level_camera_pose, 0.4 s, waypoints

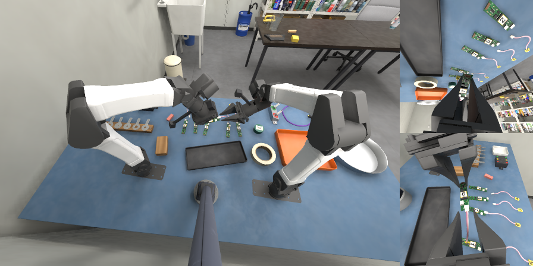R 105 482 393, -79 60 -5, -20 -18 96, 28. L 9 495 374, 43 86 27, -21 -20 96, 19. Camera 631, 0 84 53, 100 0 0
R526621348421560495480482596028 L502624344543586527479480596019

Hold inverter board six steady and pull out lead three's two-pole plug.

R526621349420560495480481596000 L502624343543586527480480596009
